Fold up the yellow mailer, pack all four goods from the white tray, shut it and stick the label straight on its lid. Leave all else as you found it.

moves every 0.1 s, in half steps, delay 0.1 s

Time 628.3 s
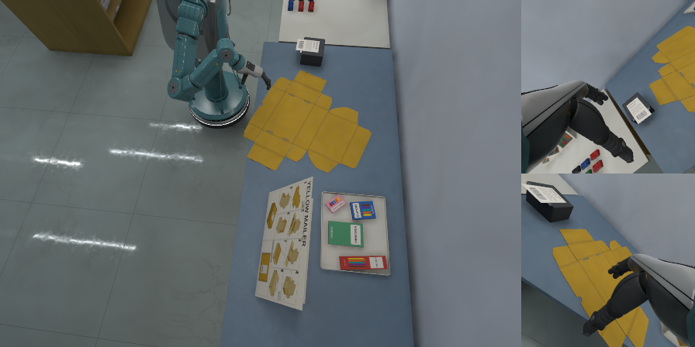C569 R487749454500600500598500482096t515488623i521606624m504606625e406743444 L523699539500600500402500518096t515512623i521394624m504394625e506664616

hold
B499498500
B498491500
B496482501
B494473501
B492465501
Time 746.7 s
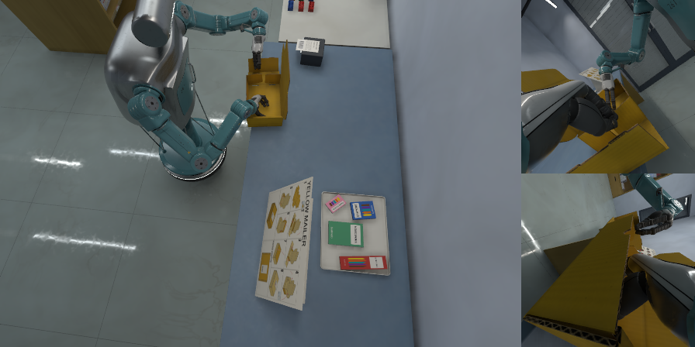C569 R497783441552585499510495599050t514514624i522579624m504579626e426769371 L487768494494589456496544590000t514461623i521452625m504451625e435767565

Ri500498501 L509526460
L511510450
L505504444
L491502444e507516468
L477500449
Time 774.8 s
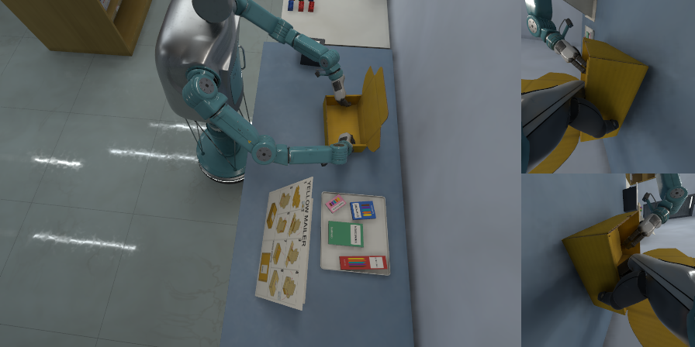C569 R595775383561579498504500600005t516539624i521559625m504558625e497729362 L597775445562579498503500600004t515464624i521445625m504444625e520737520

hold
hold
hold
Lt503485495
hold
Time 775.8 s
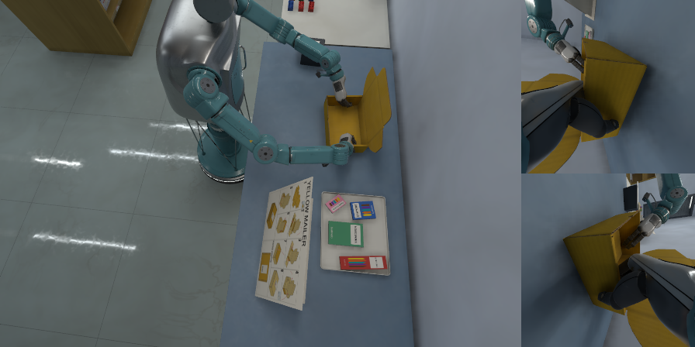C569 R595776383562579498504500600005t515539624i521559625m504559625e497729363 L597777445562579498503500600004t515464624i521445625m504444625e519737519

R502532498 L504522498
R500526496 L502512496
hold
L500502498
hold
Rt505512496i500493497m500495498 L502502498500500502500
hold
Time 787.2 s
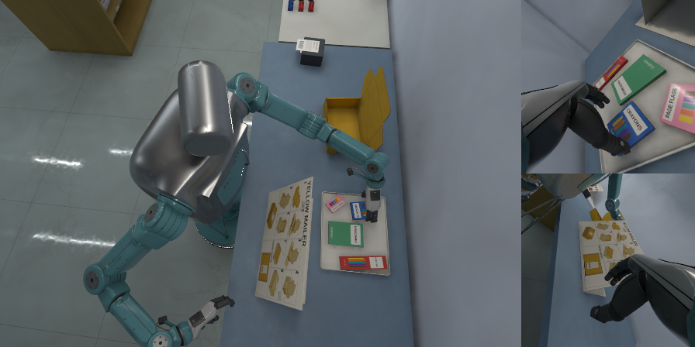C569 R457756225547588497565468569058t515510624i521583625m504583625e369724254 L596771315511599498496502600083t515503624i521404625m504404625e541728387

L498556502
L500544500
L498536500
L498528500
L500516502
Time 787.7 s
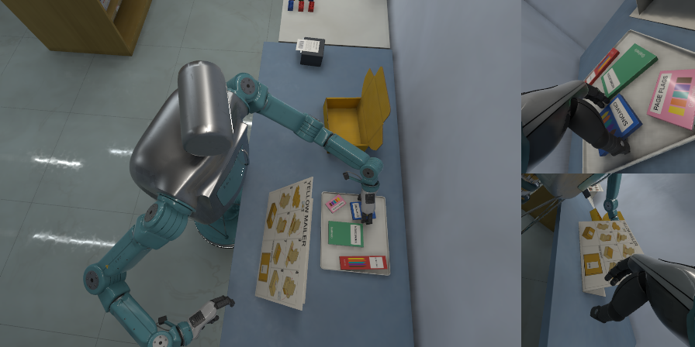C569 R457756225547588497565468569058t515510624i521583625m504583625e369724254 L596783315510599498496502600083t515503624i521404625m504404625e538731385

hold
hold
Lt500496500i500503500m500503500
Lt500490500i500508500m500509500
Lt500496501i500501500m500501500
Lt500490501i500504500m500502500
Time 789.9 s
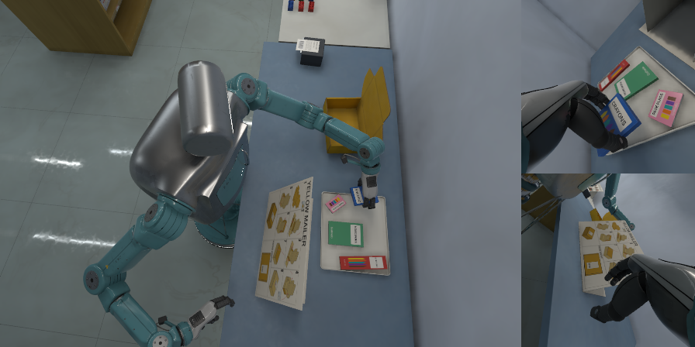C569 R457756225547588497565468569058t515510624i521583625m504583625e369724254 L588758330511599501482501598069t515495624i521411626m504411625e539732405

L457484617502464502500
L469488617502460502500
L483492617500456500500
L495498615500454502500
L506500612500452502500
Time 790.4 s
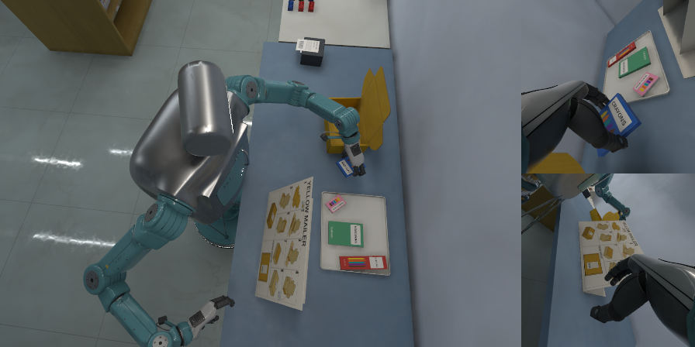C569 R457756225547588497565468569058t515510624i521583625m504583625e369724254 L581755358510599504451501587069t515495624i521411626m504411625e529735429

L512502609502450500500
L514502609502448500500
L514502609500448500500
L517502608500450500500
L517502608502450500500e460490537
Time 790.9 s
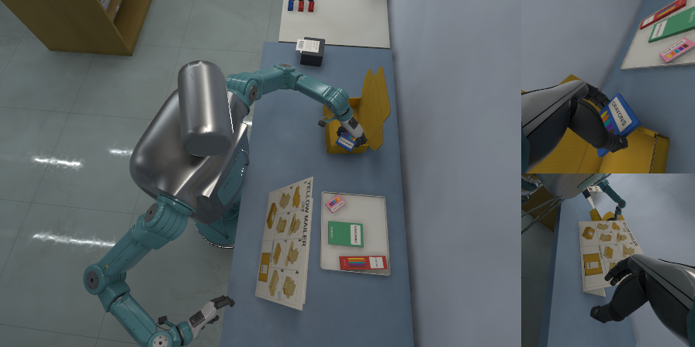C569 R457756225547588497565468569058t515510624i521583625m504583625e369724254 L585755390506599508415501552069t515495624i521411626m504411625e515729450

L517502608502450500500
L516502610500450500500
L515502607500450500500
L513502591502456500500
L510502568502466500500
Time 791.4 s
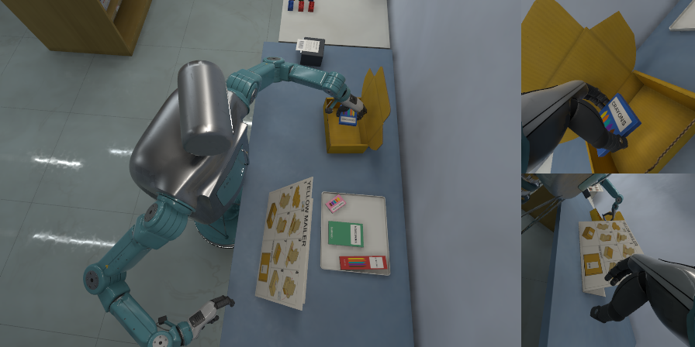C569 R457756225547588497565468569058t515510624i521583625m504583625e369724254 L589755417502600509401501510069t515495624i521411626m504411625e506729456

L504502539502482500500
hold
hold
hold
L502530498
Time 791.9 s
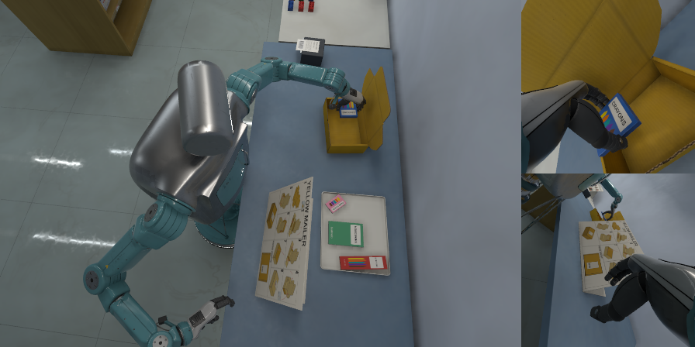C569 R457756225547588497565468569058t515510624i521583625m504583625e369724254 L589756422502599510400501502069t515495624i521411626m504411625e505729456

L502560500
L500582500
L500586500
L498582500
L498570500
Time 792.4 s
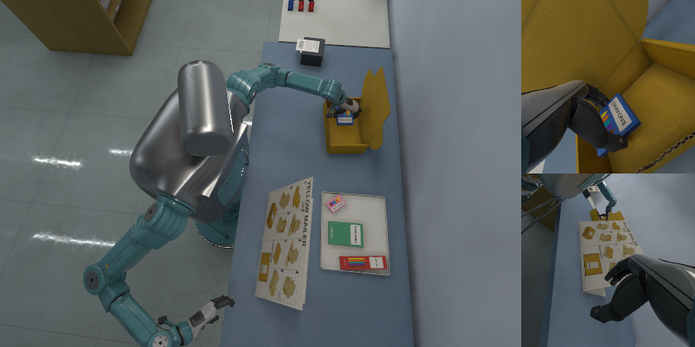C569 R457756225547588497565468569058t515510624i521583625m504583625e369724254 L589773422501599510400501503069t515495624i521411626m504411625e502734453

L500552500
L500534500
L500516500
hold
hold
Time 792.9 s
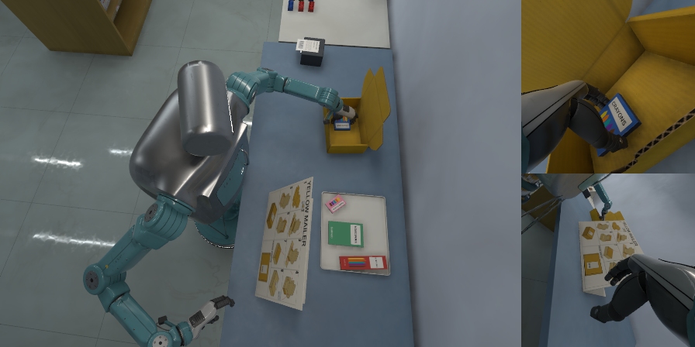C569 R457756225547588497565468569058t515510624i521583625m504583625e369724254 L589783422502599510400501503069t515495624i521411626m504411625e499739451

L500500500t501485500i500509500m500505500
L500494500t500495500i500503500m500502500
L500474500t500501500i500499500m500499500
L500450500t500501500i500499500m500499500
L500424500t500501500i500498500m500498500
L500408498t500502500i500498500m500497500
L499402482498504500500t500506500i500494500m500494500
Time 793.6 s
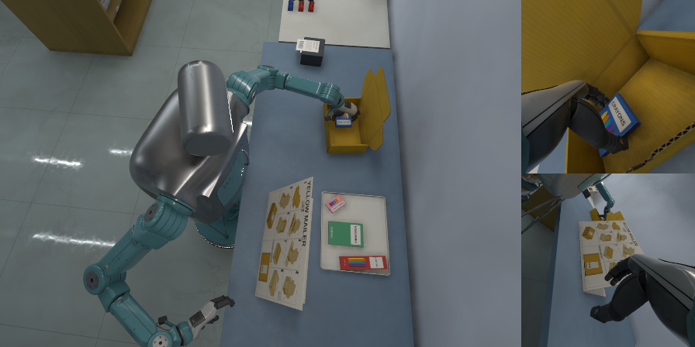C569 R457756225547588497565468569058t515510624i521583625m504583625e369724254 L589771422502599510400502503074t515498624i521409626m504409626e502734454

L494410459496512501500t500506500i500494500m500494500
L489442424493524505500
L485476395491532507500
L483494378489536506500
L484498374487538506500
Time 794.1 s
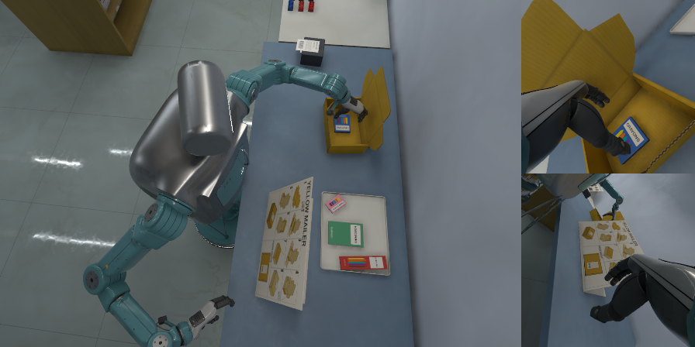C569 R457756225547588497565468569058t515510624i521583625m504583625e369724254 L587755404500600505402499521086t515504624i521403626m504402626e512730451

L484500374487540506500
L484500372487540506500
L484498372485538506500
L484498372485538506500
L482500374487538506500
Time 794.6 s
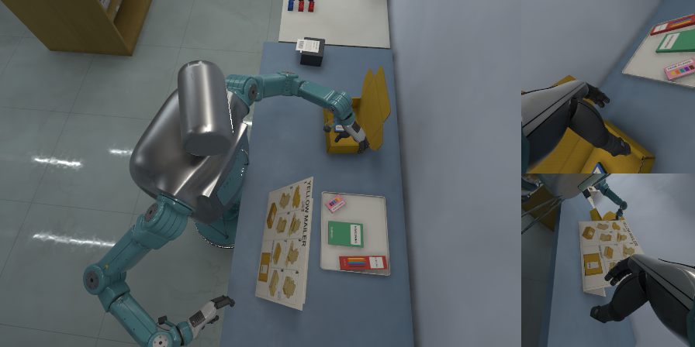C569 R457756225547588497565468569058t515510624i521583625m504583625e369724254 L583755374495600496414498551087t515504624i521403626m504402626e521734439

L482502376489536504500
L477506379490532503500
L473510381490530501500
L470512385492528499500
L469516392494524497500
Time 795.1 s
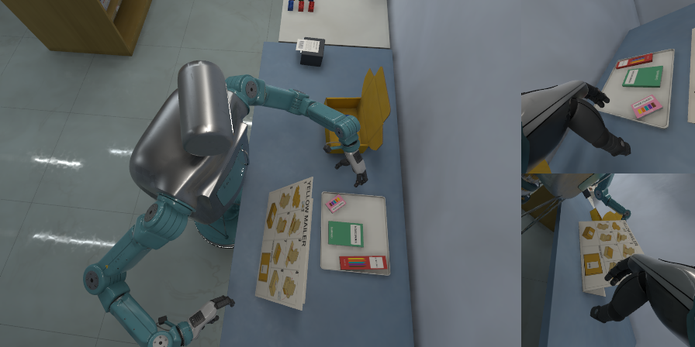C569 R457756225547588497565468569058t515510624i521583625m504583625e369724254 L576756338489599489436502577087t515504624i521403626m504402626e531739414

L475526422496518497500
L485534453496510497500
L495526481498504498500
hold
hold
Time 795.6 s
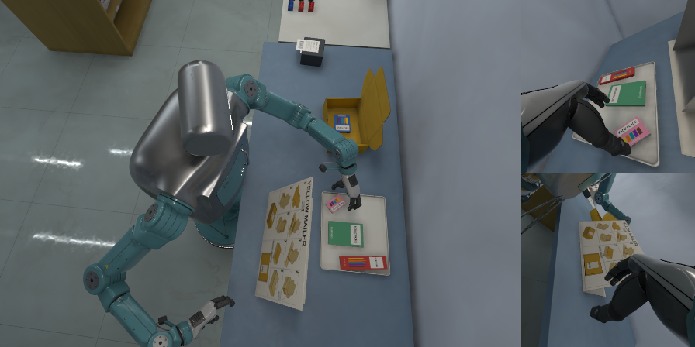C569 R457756225547588497565468569058t515510624i521583625m504583625e369724254 L572762323489599488446504584087t515504624i521403626m504402626e530742407

hold
hold
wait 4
L500524502t500494500i500505500m500505500
L500546502t500488500i500510500m500511500
L500556500t500489500i500511500m500511500
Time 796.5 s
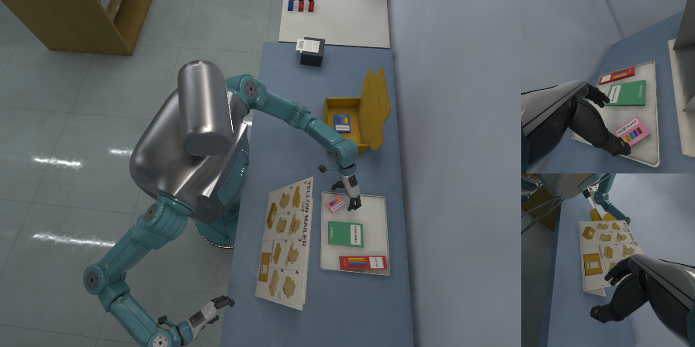C569 R457756225547588497565468569058t515510624i521583625m504583625e369724254 L572765323489599488445504584080t515501624i521406626m504405626e529743408

L500552500t500495500i500502500m500501500
L500546500i499500500m500501500
L500542500t500498500i500501500m500501500
L500536500t500490500i500507500m500505500
L500532500t500499500i500503500m500503500
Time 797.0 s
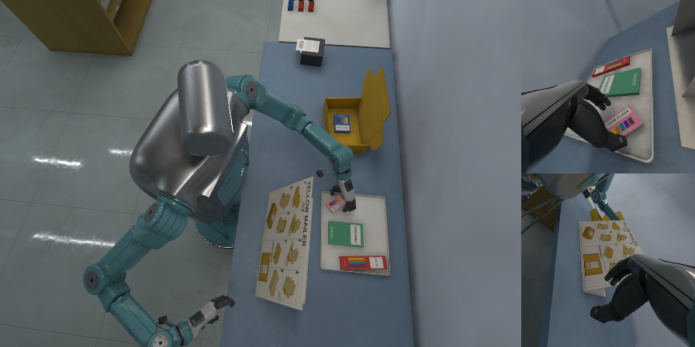C569 R457756225547588497565468569058t515510624i521583625m504583625e369724254 L572778323489599488445504584064t515492624i521413626m504413626e525746408

L500526500t500494500i500503500m500503500
L500520500t500504500i500498500m500500499
L500512500
Lm500499500
Lt500504500
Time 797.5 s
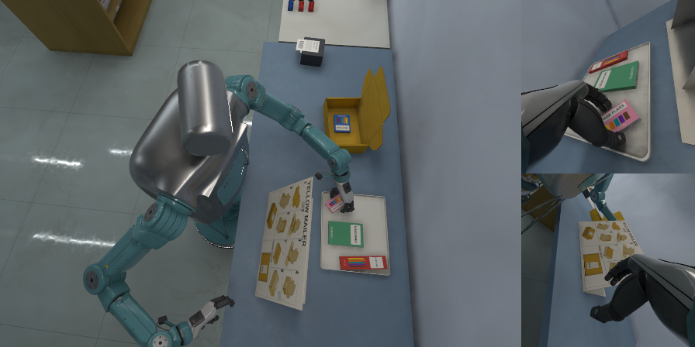C569 R457756225547588497565468569058t515510624i521583625m504583625e369724254 L572782323490599488445505584059t515489624i521415626m504415625e524747408

Lt500504500
Lt500505500
Lt500496500i500504500m500506500
Lt500489500i500510500m500511500
Li500511500m500512500
Li500505500m500505500
Lt500501500m500501500
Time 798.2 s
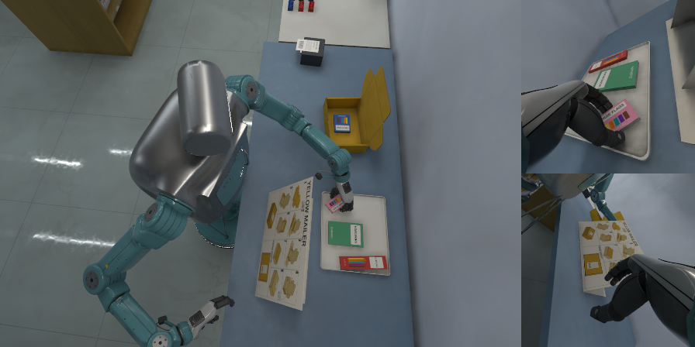C569 R457756225547588497565468569058t515510624i521583625m504583625e369724254 L572782323489599488445504584047t515486625i521423626m504424626e524747408

Lt500494499i500505499m500502499
Lt501486498i500509498m500505498
Lt501480497i500512498m500506498
hold
Lt501480497i499511498m500506499
hold
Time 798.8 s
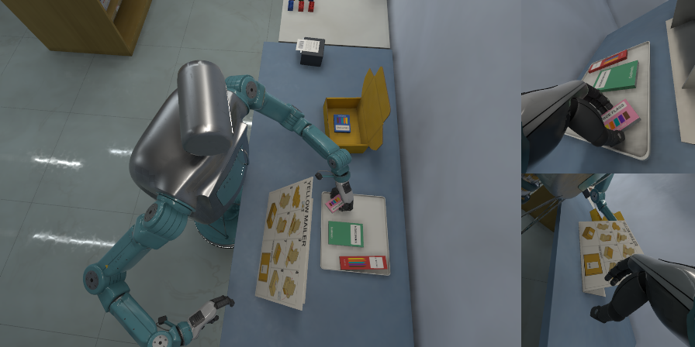C569 R457756225547588497565468569058t515510624i521583625m504583625e369724254 L572782323489599488445504584045t515485624i521426625m504425625e524747408

hold
L500496500m500506499
L500476500
L500450498
L500430500
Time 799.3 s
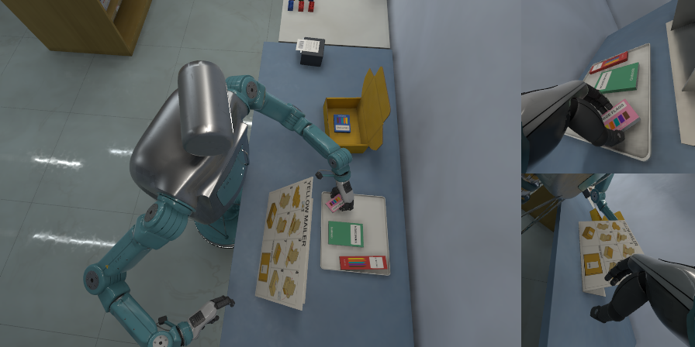C569 R457756225547588497565468569058t515510624i521583625m504583625e369724254 L572777323490599488445504584045t515485624i521425625m504425625e526746408

L503420510
L510412528500496502500
L516422555502488502500
L526444585504480503500
L529468605505474505500
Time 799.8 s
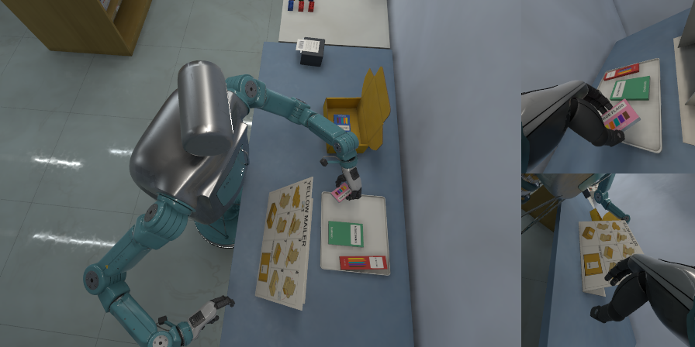C569 R457756225547588497565468569058t515510624i521583625m504583625e369724254 L574759331490599488441504580045t515485624i521425625m504425625e530741412

L530480612503470505500
L527486609502466502500e476492569
L523492606502462500500
L521498604500460498500
L519502604500458498500
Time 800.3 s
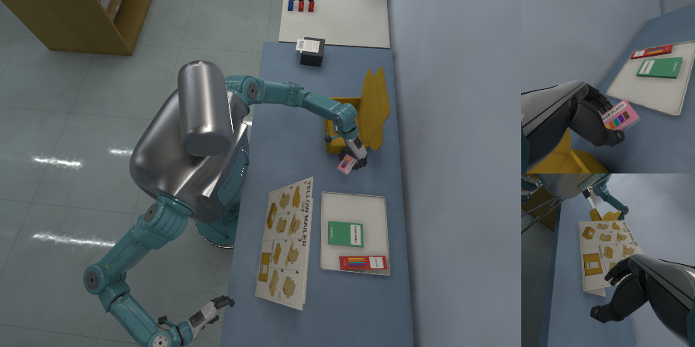C569 R457756225547588497565468569058t515510624i521583625m504583625e369724254 L582754363493599486417502555045t515485624i521425625m504425625e523737434

L517504604500456498500
L517502604500456498500
L517502602500458498500
L517504602500458498500e457500534
L515502591500462498500
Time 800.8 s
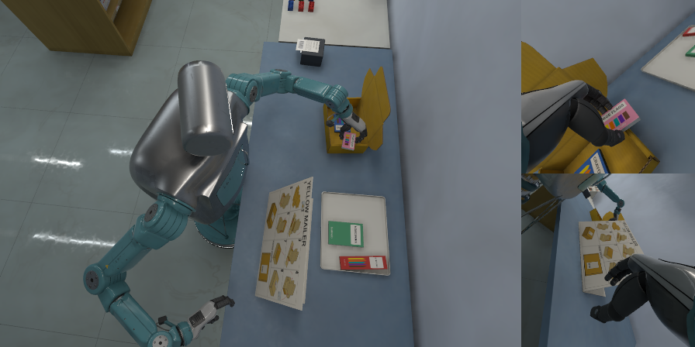C569 R457756225547588497565468569058t515510624i521583625m504583625e369724254 L587755390501599484402504519045t515485624i521425625m504425625e511735447

L511502574500468498500
L509502550500478498500
L505502523
hold
L500500500502500500500
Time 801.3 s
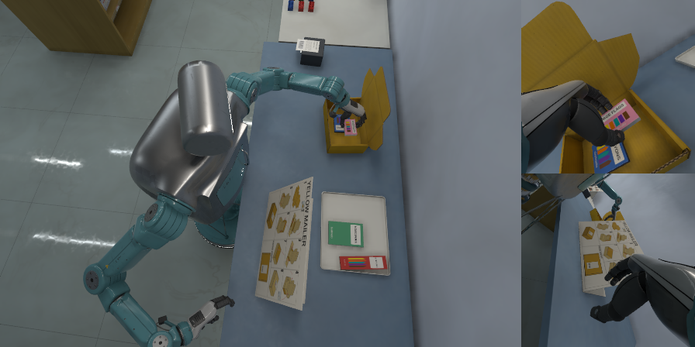C569 R457756225547588497565468569058t515510624i521583625m504583625e369724254 L589755401505599484400505503045t515485624i521425625m504425625e507736450

hold
L498504500
L498530498
L500558498
L500578498
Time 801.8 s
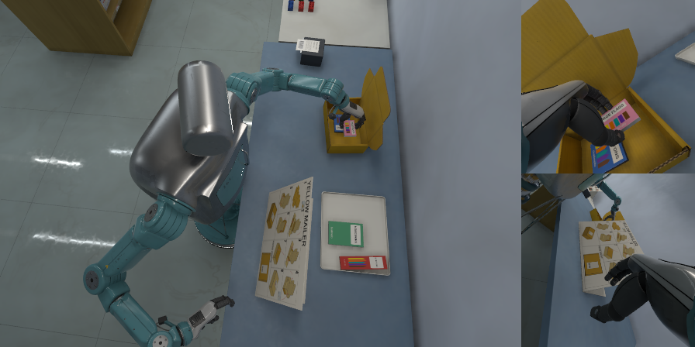C569 R457756225547588497565468569058t515510624i521583625m504583625e369724254 L589761401504599484400505503045t515485624i521425625m504425625e505738449

L500586500
L500582500
L500570500t500480496i500511498
L500554500
L500536500
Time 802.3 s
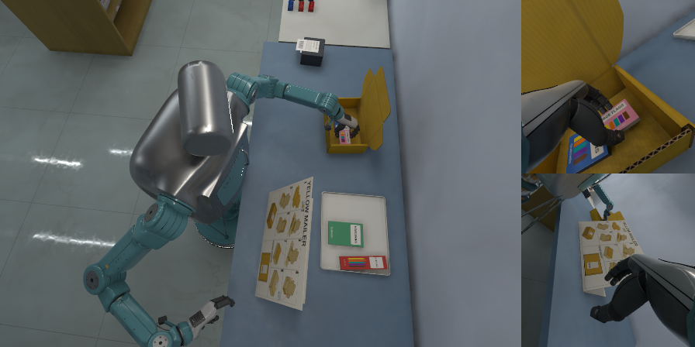C569 R457756225547588497565468569058t515510624i521583625m504583625e369724254 L589780401504599484400505503044t515485624i521425625m504425625e500743446

L500518500
hold
hold
L500500500t501485498i500509499m500506499
L500494500t500495500i500503500m500502500
L500474500t500501500i500499500m500499500
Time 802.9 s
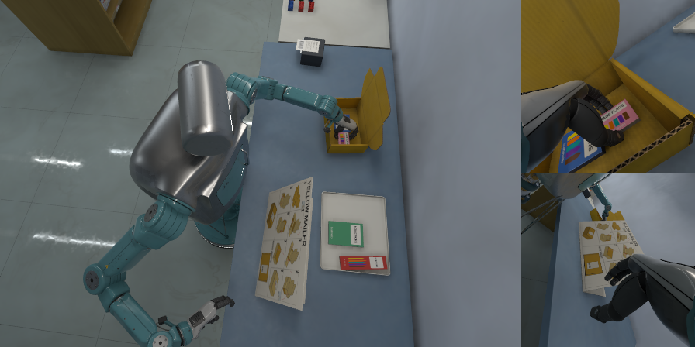C569 R457756225547588497565468569058t515510624i521583625m504583625e369724254 L589783401504599484400505503045t514485624i521425626m504424626e499744445

L500450500t500501500m500499500
L500424500t500501500i500498500m500498500
L500406498t500502500i500498500m500498500
L496402483502512500500t500505500i500493500m500493500
L493412465504526499500t501510500i500489500m500489500
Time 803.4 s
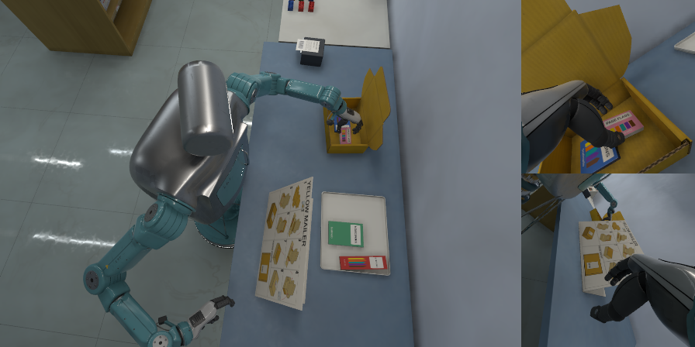C569 R457756225547588497565468569058t515510624i521583625m504583625e369724254 L589763400504599485400505505053t514489624i521421626m504421626e505738448

L490444442507540497500t501514500i500485500m500485499
L487476425509552495500t501516500i500484500m500483499
L486494417511558494500t500516499i500486500m500483500
L486498417511560494500i500491499m500487500
L486500417511560494500t500505499i500493499
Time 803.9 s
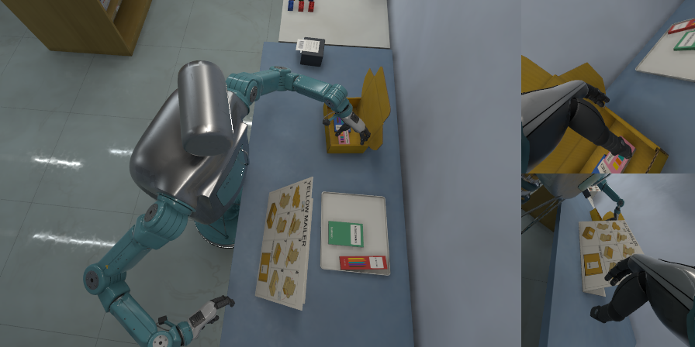C569 R457756225547588497565468569058t515510624i521583625m504583625e369724254 L585755381503600492413507550096t515511623i521398625m504396626e516733446

L484500417509560493500
L484498415509558495500
L485498411509558495500
L484498403509558493500
L483500396509558493500
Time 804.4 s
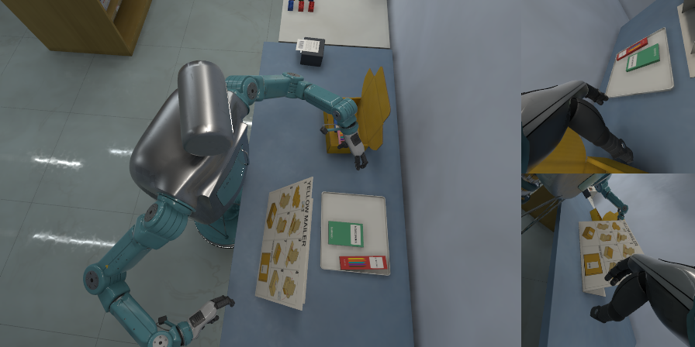C569 R457756225547588497565468569058t515510624i521583625m504583625e369724254 L581755358507600499452504588096t515512623i521396625m504393625e528733434

L484502387507554495500
L485504381507548497500
L487504379503538496500
L489504379500530498500
L489506381500524500500
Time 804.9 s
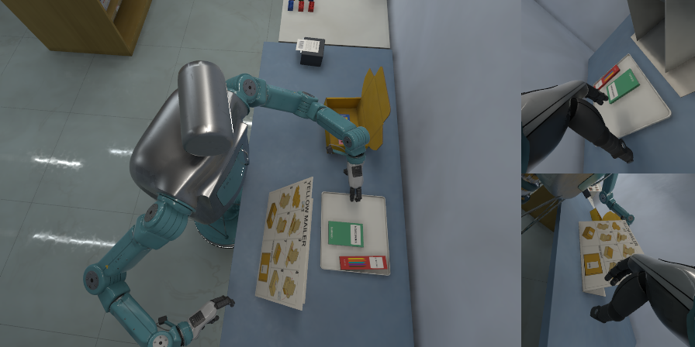C569 R457756225547588497565468569058t515510624i521583625m504583625e369724254 L578755330510599501488500599096t515512623i521396625m504393625e537733413

L491508381500520500500
L491508381498518498500
L491510383498518498500
L493524396498516500500
L494540414498514500500
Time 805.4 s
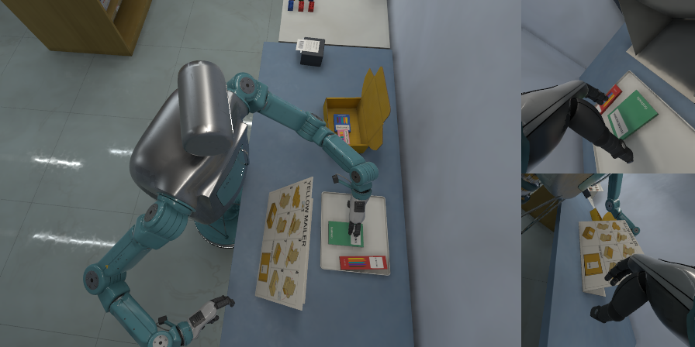C569 R457756225547588497565468569058t515510624i521583625m504583625e369724254 L576758299510599500507500600096t515512623i521396625m504393625e540728385

L497556451
L498558484
L500542500
hold
L500502500500500500500
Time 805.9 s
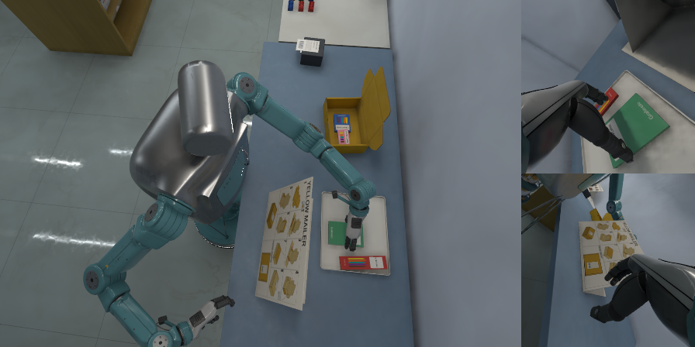C569 R457756225547588497565468569058t515510624i521583625m504583625e369724254 L575769290510599498512500599096t515512623i521396625m504393625e537728373

hold
hold
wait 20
L502524502
L502548502
L500556502
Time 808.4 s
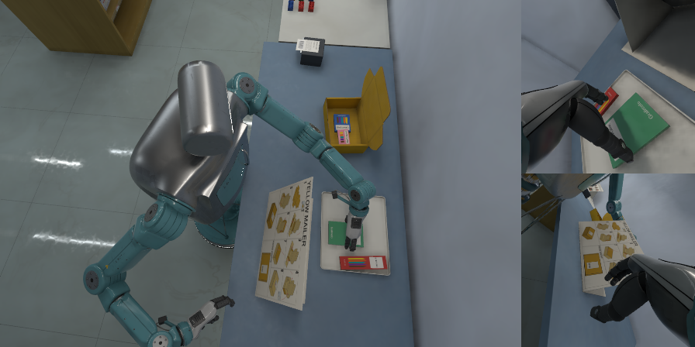C569 R457756225547588497565468569058t515510624i521583625m504583625e369724254 L575771290510599499512500599096t515512623i521396625m504393625e537728373

L500546502
L500536502
L500528500
L500514500
L500504500
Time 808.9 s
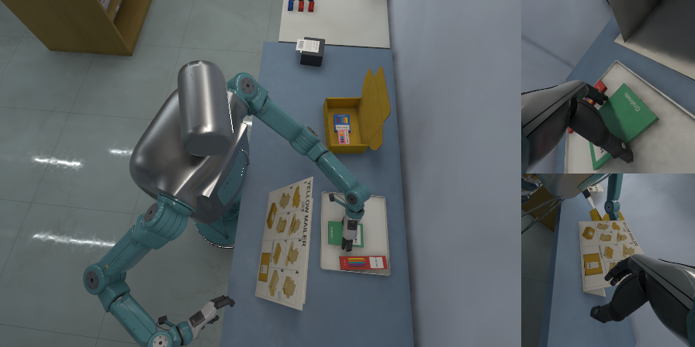C569 R457756225547588497565468569058t515510624i521583625m504583625e369724254 L575783291510599499512500599096t515512623i521396625m504393625e534731372

hold
hold
Lm501501500
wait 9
Lm500501500
hold
Lm499500500
hold
Lt500494501i500502500m500502500
Lt500490501i500507500m500508500
Lt500491501i500505501m500512500
Lt500496501i500501500m500500501
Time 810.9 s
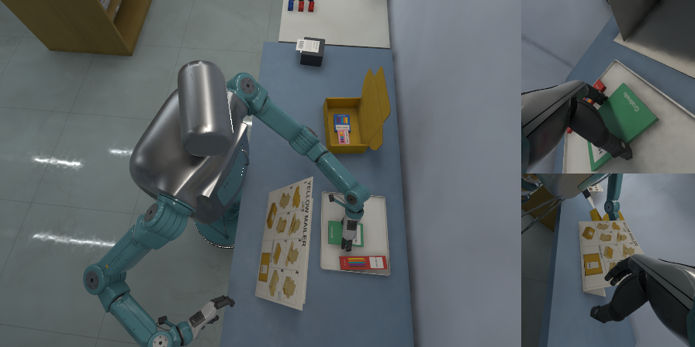C569 R457756225547588497565468569058t515510624i521583625m504583625e369724254 L575783291510599498512500599096t515508624i521398625m504396625e534731372

Lt500489503i500504502m500498501
Lt500481503i499510503m500501501
Lt500480502i499513503m500505500
Lt501482502i499515503
hold
L500486500t501482502
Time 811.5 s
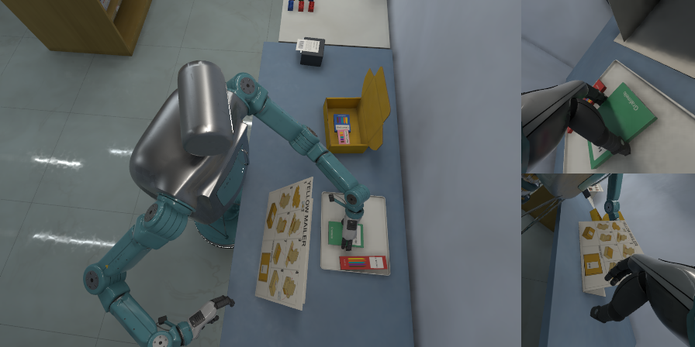C569 R457756225547588497565468569058t515510624i521583625m504583625e369724254 L575783291510599498512500599091t515504625i521398625m504399625e534731372

L500462500i500513503
L500436500
L500420502
L501416522500496500500
L503416549500490500500
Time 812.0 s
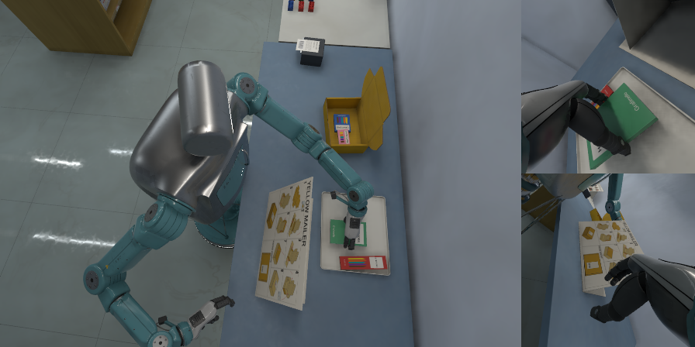C569 R457756225547588497565468569058t515510624i521583625m504583625e369724254 L575769291510599498511500599091t515504625i521398626m504399625e538728376

L502440585500484500500
L502468611500480500500
L502486628500480502500
L501488630500478502500
L501488630502476502500
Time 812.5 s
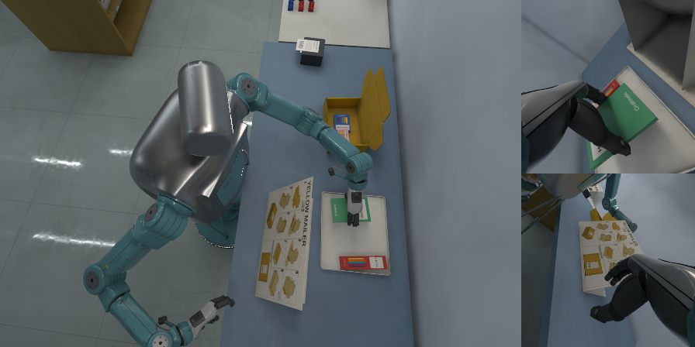C569 R457756225547588497565468569058t515510624i521583625m504583625e369724254 L576758314511599499498501600091t515504625i521398626m504399625e539733396

L504490628502476502500
L506492626502472502500
L508492622502464500500
L513494619502456500500
L515498617500450502500
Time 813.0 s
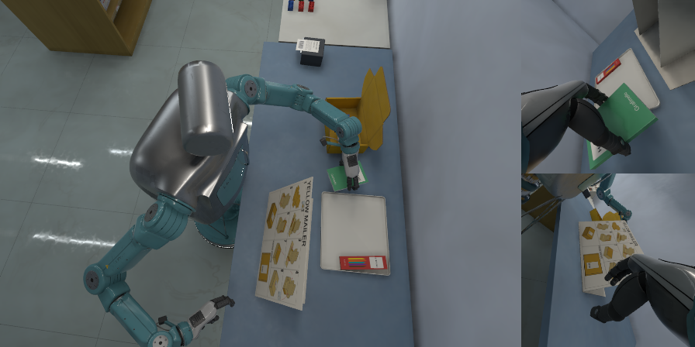C569 R457756225547588497565468569058t515510624i521583625m504583625e369724254 L577755347511599503472500596091t515504625i521398626m504399625e532733425

L518500612500446502500
L521500606502442500500
L522500600502440500500
L522502598500440500500
L524502597500442500500
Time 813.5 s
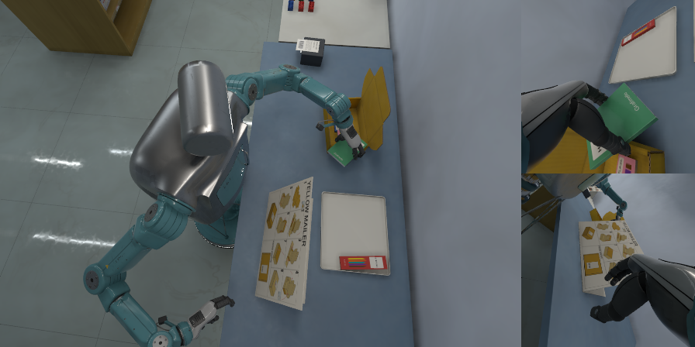C569 R457756225547588497565468569058t515510624i521583625m504583625e369724254 L582755379507599507425500566091t515504625i521398626m504399625e519727448

L522502596502442500500e470494528
L522502598502440500500
L522502596502440500500
L520502586502446500500
L516502571502456500500
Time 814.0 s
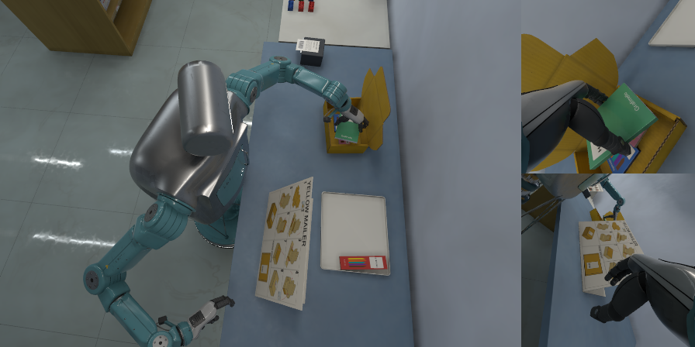C569 R457756225547588497565468569058t515510624i521583625m504583625e369724254 L587755402503600509403500524091t515504625i521398626m504399625e513726454

L510502544502474500500
L504500517
L499500504500498500500
hold
hold
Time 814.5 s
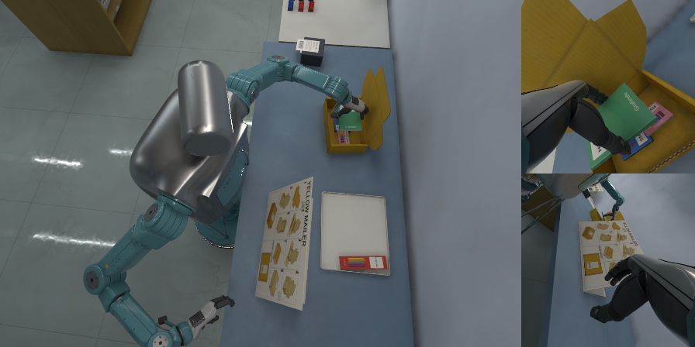C569 R457756225547588497565468569058t515510624i521583625m504583625e369724254 L589755412500600510400500502091t515504625i521398626m504399625e511726455

L500526498502500500500
L500552498
L500572500
L500578500
L500572500
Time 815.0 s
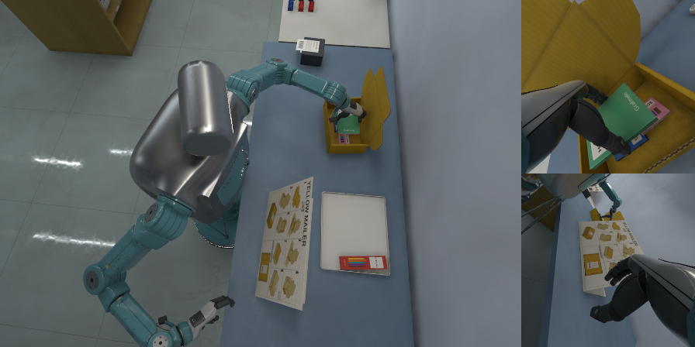C569 R457756225547588497565468569058t515510624i521583625m504583625e369724254 L589765412500599511400500502091t515504625i521398626m504399625e509730453

L500560500
L500544500
L498528500
L496520499
Lt503482502i499515503
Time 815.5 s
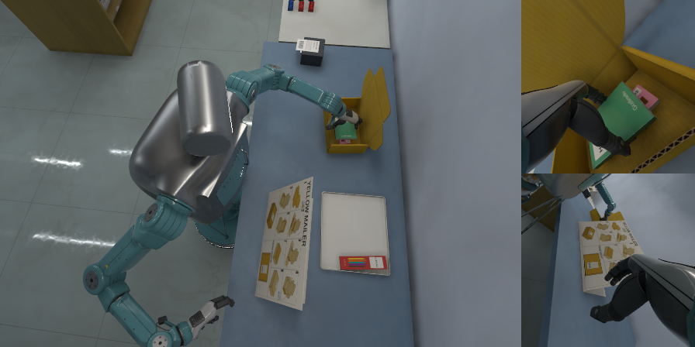C569 R456756225547588497565468569058t515510624i521583625m504583625e369724254 L590777412502599511400501502091t514505625i521398625m504399625e506735451

hold
hold
L496516499
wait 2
L496512499t501491502i500507502m500502501
L496504499t499500500i500501500m500500501
L498486500t500501500i500499500m500499500
